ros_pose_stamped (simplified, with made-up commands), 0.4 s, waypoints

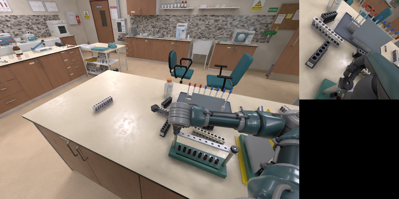R 415 -357 186, 0 0 -100, 54 -84 0, 26, tips 15 26 124, 24 67 125, 6 67 125, -10 43 56, -22 42 51. Base. Head -29 35. Camera 131 -47 658, 71 -39 -58, -48 -88 0
pose: {position: {x: 0.4153, y: -0.3573, z: 0.1860}, orientation: {x: 0.959, y: 0.282, z: 0.001, w: 0.001}}
gripper: {position: 0.0262}
thumb: {thumb_x: 0.0152, thumb_y: 0.0258, thumb_z: 0.1244}
index: {index_x: 0.0239, index_y: 0.0672, index_z: 0.1252}
middle: {middle_x: 0.0060, middle_y: 0.0667, middle_z: 0.1247}
ring: {ring_x: -0.0100, ring_y: 0.0428, ring_z: 0.0557}
little: {little_x: -0.0220, little_y: 0.0420, little_z: 0.0505}
base: {forward: 0.0000, left: 0.0000, turn_left: 0.000}
head: {pan: -0.499, tilt: 0.619}

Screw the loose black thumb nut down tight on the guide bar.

pose: {position: {x: 0.4130, y: -0.3578, z: 0.1873}, orientation: {x: 0.775, y: 0.632, z: -0.001, w: 0.002}}
gripper: {position: 0.0402}
thumb: {thumb_x: 0.0152, thumb_y: 0.0191, thumb_z: 0.1244}
index: {index_x: 0.0239, index_y: 0.0746, index_z: 0.1252}
middle: {middle_x: 0.0060, middle_y: 0.0742, middle_z: 0.1246}
ring: {ring_x: -0.0099, ring_y: 0.0405, ring_z: 0.0633}
little: {little_x: -0.0211, little_y: 0.0396, little_z: 0.0570}
head: {pan: -0.497, tilt: 0.617}
